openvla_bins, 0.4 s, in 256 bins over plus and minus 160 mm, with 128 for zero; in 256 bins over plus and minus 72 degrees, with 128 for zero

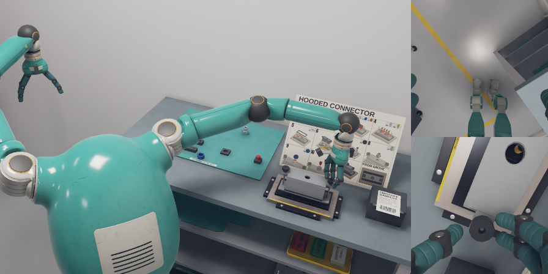R 451 151 1462, -5 84 55, -5 -55 83, 34, tips 0 -26 145, 12 25 146, -12 25 147. L -640 -168 1599, -4 84 55, 89 -22 40, 126, tips 0 75 145, 12 -74 147, -12 -74 147. Base. Camera 1031, 4 -84 -55

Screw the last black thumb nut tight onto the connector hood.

129 127 129 132 57 82 69 128 128 128 128 128 128 128 128 128 128 128 128 128 128 128 255 128 128 128 128 128 128 128 128 128 128 128 128
